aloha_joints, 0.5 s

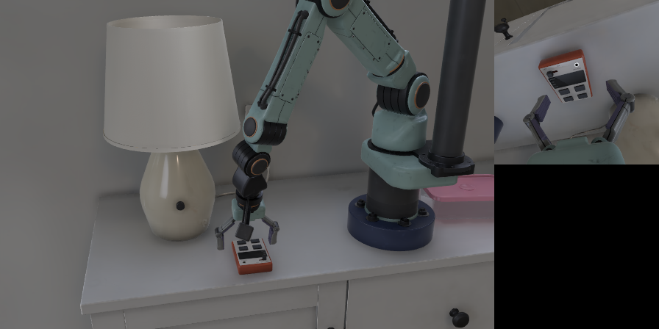R joints -30 44 -10 119 10 24 110, 308 53 39, 0 -31 -95, 100 -1 0, 84. Camera 453 847 522, -17 -91 -38, -98 19 -2
[-0.528, 0.775, -0.169, 2.081, 0.182, 0.414, 1.920, 0.91]

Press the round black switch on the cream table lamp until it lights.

[-0.732, 0.905, -0.364, 1.702, 0.510, 0.817, 1.672, 0.05]
